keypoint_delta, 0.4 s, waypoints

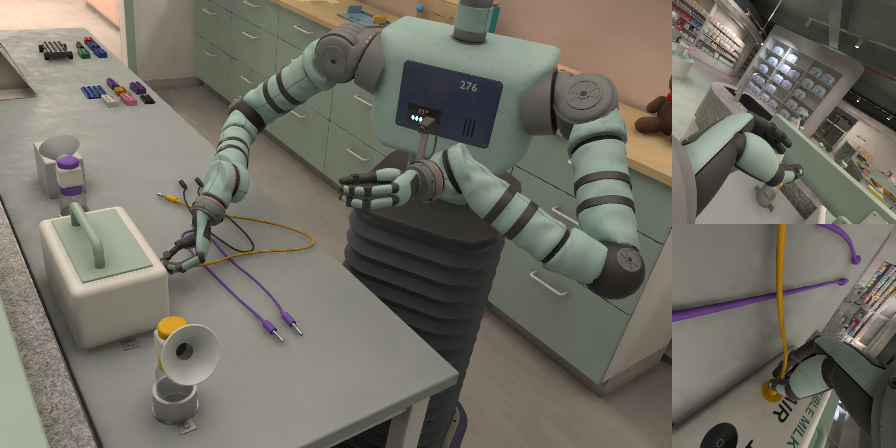R -245 663 925, -83 39 -41, 53 31 -79, 0, tips 15 33 104, 18 48 106, 4 38 98. L 60 394 782, -100 8 -2, -1 6 100, 26, tips 13 -20 104, 18 -58 105, 3 -59 105. Base. Camera 708, 6 51 86, 99 -11 0

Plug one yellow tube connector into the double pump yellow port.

R494500496499500500499500500t490510497i499493498m502503503 L501500501500500504500499495t500501500i500500500m500500500 B500500500
